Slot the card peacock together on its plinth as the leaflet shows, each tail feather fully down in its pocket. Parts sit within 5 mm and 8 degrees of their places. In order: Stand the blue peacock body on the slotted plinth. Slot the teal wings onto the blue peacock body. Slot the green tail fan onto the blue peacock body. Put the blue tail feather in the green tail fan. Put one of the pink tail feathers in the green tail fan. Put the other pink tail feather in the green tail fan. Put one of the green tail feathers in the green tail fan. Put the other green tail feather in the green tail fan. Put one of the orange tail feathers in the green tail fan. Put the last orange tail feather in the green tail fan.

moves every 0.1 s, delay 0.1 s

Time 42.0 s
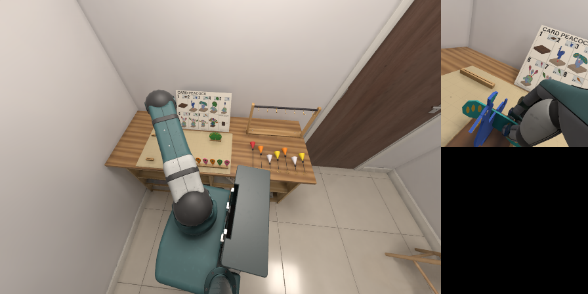C555 R424713400460591514507488599000t516538624i521553625m505552625e451583353 E422554

Rt500496500i500504500m500504500
Rt500490500i500515501m500509499
Rt500487500i500515500m500514500
R499500500t500492500i500510499m500512500
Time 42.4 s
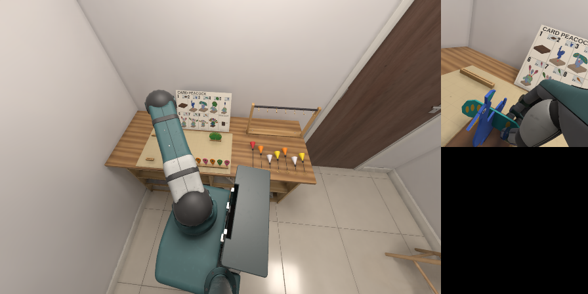C555 R424713399460591514507488599014t516531624i521562626m505558625e451583353 E422554

Ri500503499
hold
hold
R502491499
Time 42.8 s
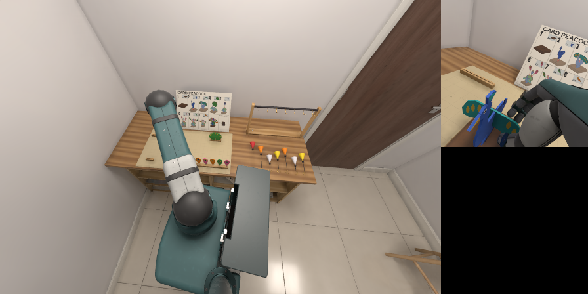C555 R424713400460591514507488599028t516525624i521568625m504568625e451583353 E422554

R505475499
R512467507499503500500
R522470522498506499500
R526480537497508499500
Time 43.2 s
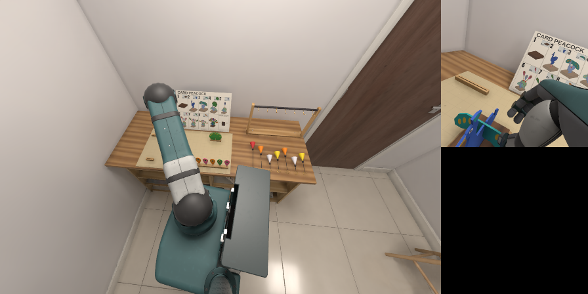C555 R428703402461591514510489599028t516525624i521568625m505568625e453575351 E422554

R525491547496508499500
R522499551496508500500
R520504552497507500500
R519506550497506499500
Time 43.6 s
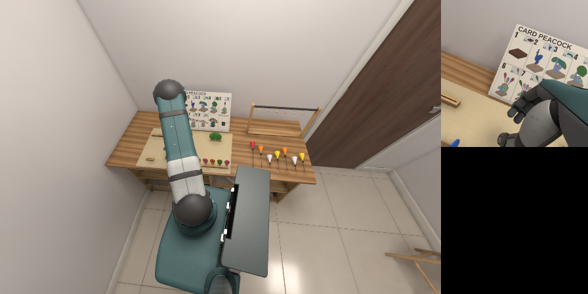C555 R438700421463592514521494598028t516525624i521568625m505568625e461573352 E422554

R518506546497505499500
R514504533
R508502515500502500500
hold
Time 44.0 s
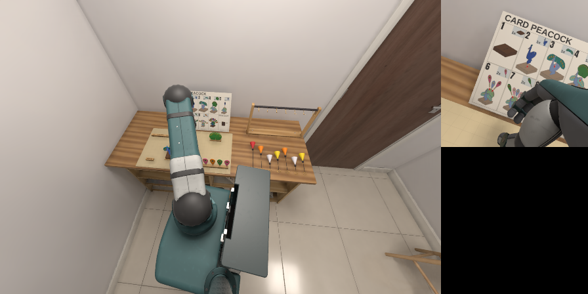C555 R444702437465593512527497596028t516525624i521568625m505568625e466580356 E422554

hold
hold
R499500500 B498500500
R499500500 B490500503
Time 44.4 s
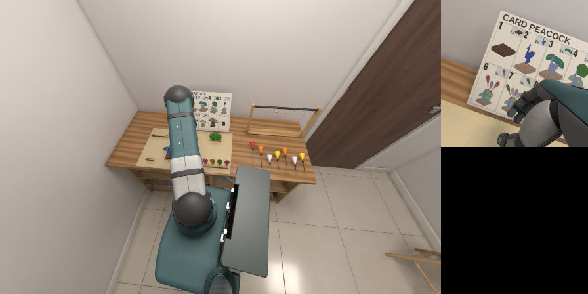C555 R444702437464593513527497596028t516525624i521568625m505568625e466581356 E422554

B479500508
B468500514
B458499519
B450499523
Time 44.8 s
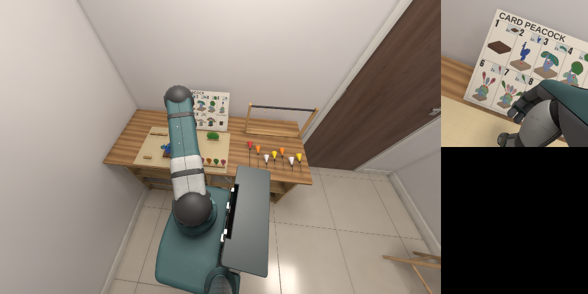C555 R444702437464593513527497596028t516525624i521568625m505568625e465581357 E422554

B442498525
B437498526
R500499499 B433498526
B431498526
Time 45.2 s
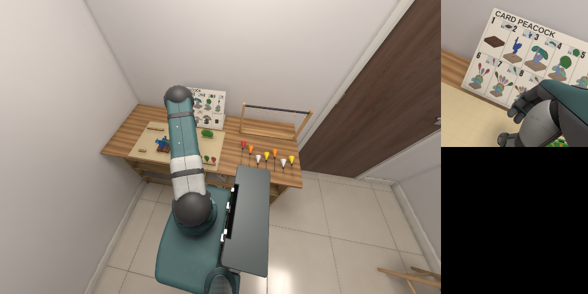C555 R444702437464593513527497596028t516525624i521568625m505568625e463581358 E422554

B432498527
B433498527
B438498524
B444499522
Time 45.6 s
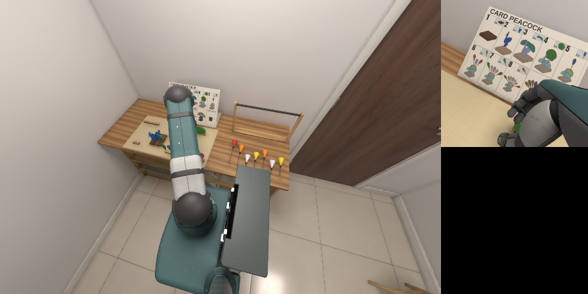C555 R444702437464593513527497596028t516525624i521568625m505568625e463581358 E422554

R499501501 B451499518
R499501501 B460499516
B470499512
B481500507
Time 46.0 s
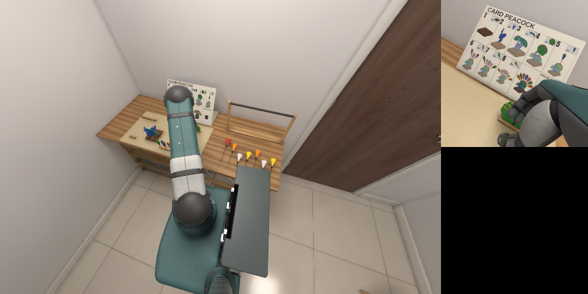C555 R443702437464592513527497596028t516525624i521568625m505568625e464581357 E422554

hold
hold
hold
R500500500
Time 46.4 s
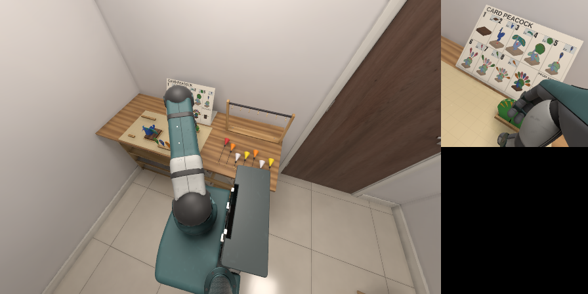C555 R444702437464593513527497596028t516525624i521568625m505568625e466581356 E422554

hold
hold
hold
hold
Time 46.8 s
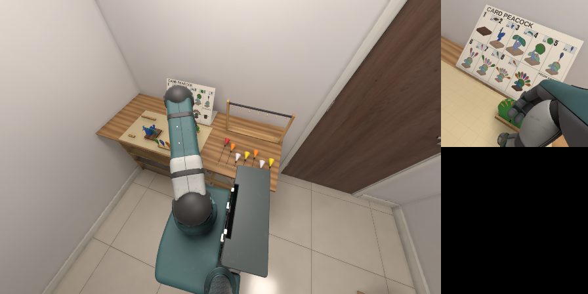C555 R444702437464593513527497596028t516525624i521568625m505568625e466581357 E422554

hold
R505494510499501500500
R511490521498503500500
R516491530498504501500
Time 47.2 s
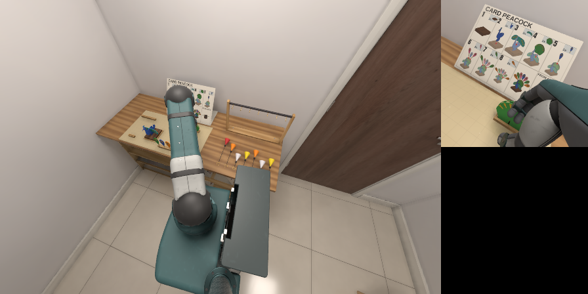C555 R445701440465593512528498596028t516525624i521568625m505568625e467581357 E422554

R518497533498505501500
R517504531498504500500
R515508525498503500500
R509507514
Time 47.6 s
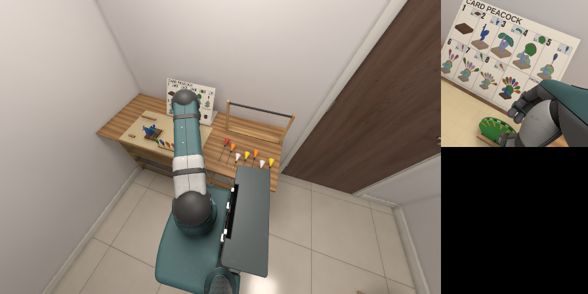C555 R452701453465593511534502594028t516525624i521568625m505568625e470586359 E422554

R504502505
hold
hold
R498511502501500501500t499504500i500497500m500496500
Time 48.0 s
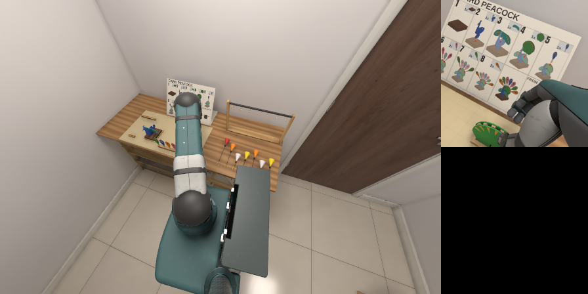C555 R454702455465593511535502594028t516525624i521568625m505568625e471590361 E422554

R496522504
R494527504502499500500i500497500m500496500
R495524504t500503500i500497500m500496500
R497514502i500497500m500496500
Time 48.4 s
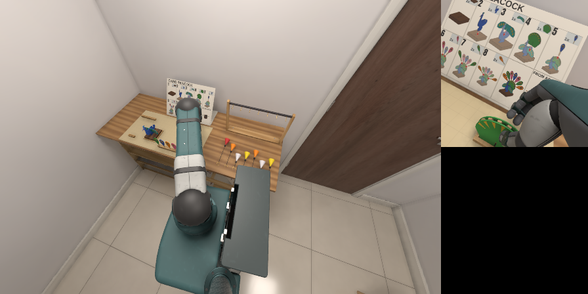C555 R452710457465593513535500594020t515529624i521565625m505564625e471597362 E422554

R499505500t500503500i500497500m500496500
Rt500503500i500496500m500495500
Rm500495500
Rt500503500i500496500m500495500
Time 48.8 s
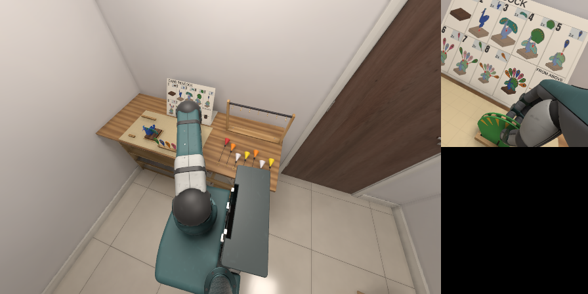C555 R451713457464593513535500594012t515533624i521561625m505558625e470601363 E422554

Rt500498500i500496500m500495500
Ri500496500m500495500
Ri500496500m500501499
Ri500496500
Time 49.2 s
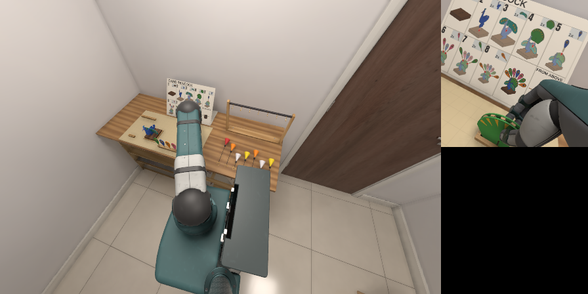C555 R451713457464593513535500594009t515531624i521556625m505553626e470601363 E422554

Ri500496500m500502500
Rt500501500i500499500
R500498500t500506499i500498499m500498500
R500489500t501511497i499495497m500496498
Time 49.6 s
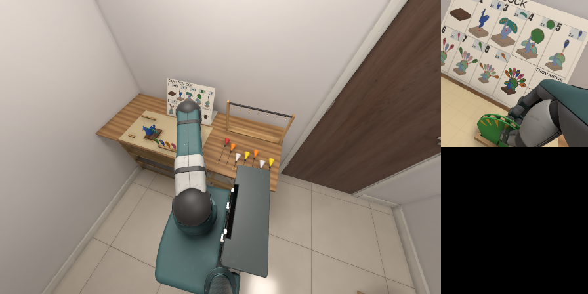C555 R451713457464593513535500594008t515531624i521553625m505556625e470601363 E422554

R502477498t501512497i499493497m500496498
R508467490501501500500
R514463480501502501500t501511497i500492497m500496499
R519461473502503501500
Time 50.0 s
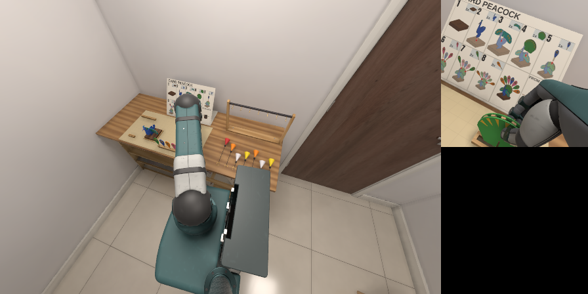C555 R454703454464592514536499593005t515534624i521553625m504554625e471592361 E422554

R522461470502503500500
R521464472501503500500
R517469476501503500500
R510482486
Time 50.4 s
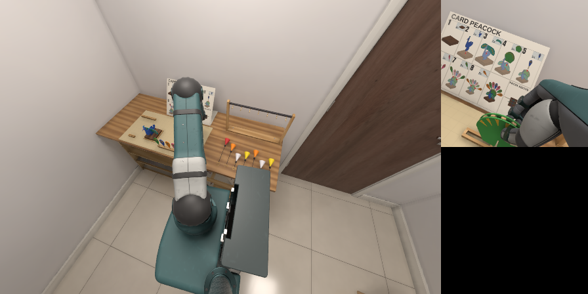C555 R462687443465592519540497592004t515534624i522553625m504554625e475572354 E422554

hold
R500500500499500500500
hold
hold
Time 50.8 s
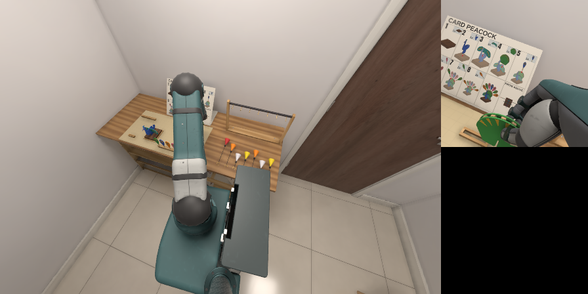C555 R464684440465592519541497591004t515534624i522553625m504554625e476567350 E422554

B505500500
B514500500
B526500500
B536500500
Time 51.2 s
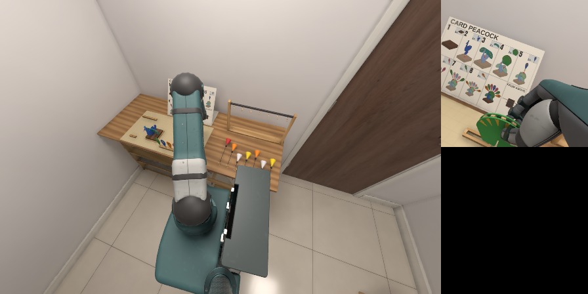C555 R463684440465592519541497591004t515534624i522553625m504554625e477567350 E422554

B544500500
B552500501
B558500501
B564500501
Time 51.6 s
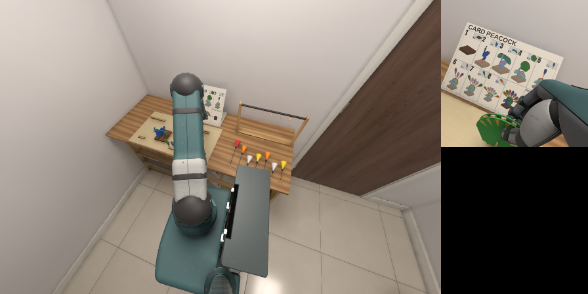C555 R463684440465592519541497591004t515534624i522553625m504554625e479567350 E422554

B567500502
B570500502
Rm500495497 B570500502
B568500502
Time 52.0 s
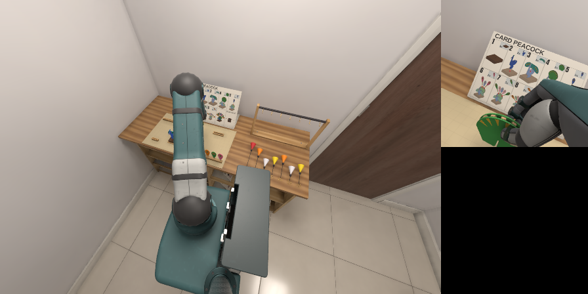C555 R464684440465592519541497591004t515534624i522553625m504554625e480567350 E422554

B565500503
B560500502
B553500502
B546500501
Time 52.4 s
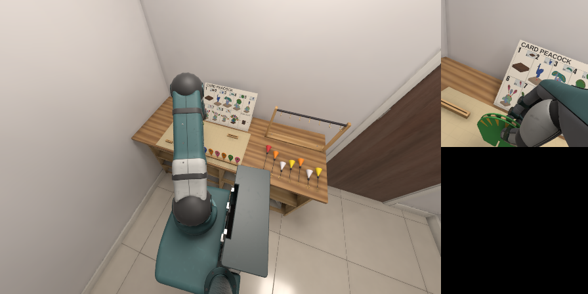C555 R464684440465592519541497591004t515534624i522553625m504553625e479567350 E422554

B537500501
B527500501
B516500501
hold
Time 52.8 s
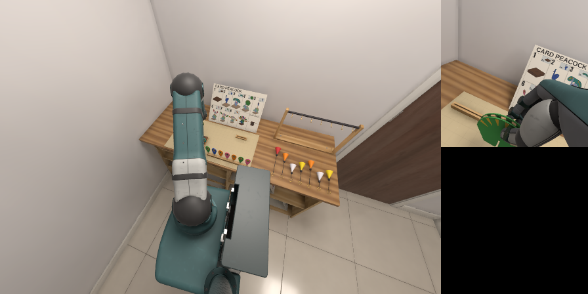C555 R464684440465592519541497591004t515534624i522553625m504553625e478567350 E422554

hold
R502500499 B500500500
R503504496499500499500
R505509492497499498500
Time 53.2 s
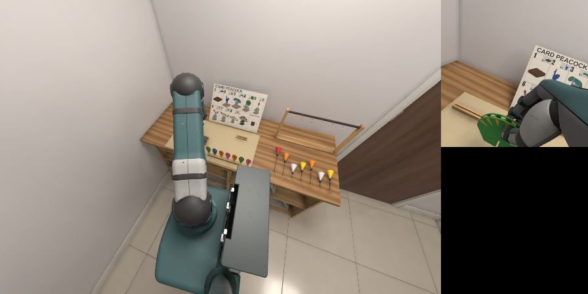C555 R464684440465592519541497591004t515534624i522553625m504553625e476567350 E422554

R508511489497499498500
R509510490497499498500
R506506494
R502503498
